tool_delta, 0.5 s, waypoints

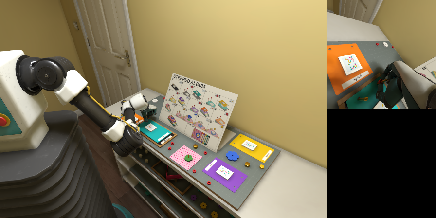R -153 718 970, 0 100 0, 28 0 96, 4, tips 17 33 107, 19 59 108, 7 44 66, -10 42 59, -22 41 53. Base. Camera 1558, -5 56 83, 100 8 0

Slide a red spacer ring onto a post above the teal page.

R500500512500501502497t501503499i501496498m500500500r500500500l500500500 B500500500
